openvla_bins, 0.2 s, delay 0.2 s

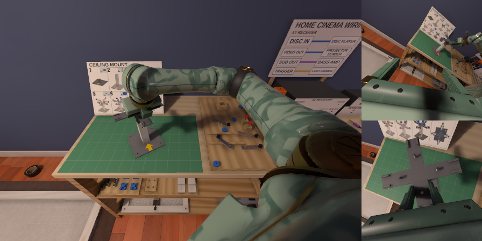R -147 -21 513, -26 34 90, 86 -35 38, 35. L -420 259 33, 1 -23 97, 93 -35 -9, 110. Base. Head -40 43. Camera 530, 0 -74 -68

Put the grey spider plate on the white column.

127 129 129 128 128 128 59 128 128 128 128 128 128 255 128 128 128 128 128
